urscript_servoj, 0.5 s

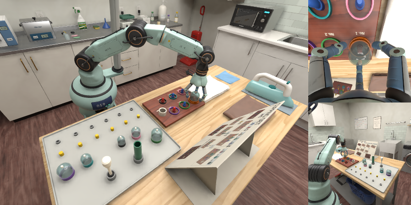R joints -42 47 53 -7 72 -17, 474 429 60, -1 0 -100, 50 87 0, 70, tips 0 -43 146, 37 21 146, -38 21 146. Torso joints 204. Base. Camera 872 -198 588, -60 47 -65, 60 80 4
servoj([-0.7253, 0.8220, 0.9286, -0.1200, 1.2625, -0.2928])
rq_move(129)
set_thumb([0.000, -0.043, 0.146])
set_index([0.037, 0.021, 0.146])
set_middle([-0.038, 0.021, 0.146])
set_torso([0.204])
set_base([0.000, 0.000, 0.0000])

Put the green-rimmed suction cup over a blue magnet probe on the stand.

servoj([-0.7116, 0.7364, 0.9348, -0.1153, 1.3391, -0.3166])
rq_move(159)
set_thumb([0.000, -0.038, 0.146])
set_index([0.031, 0.017, 0.145])
set_middle([-0.031, 0.018, 0.145])
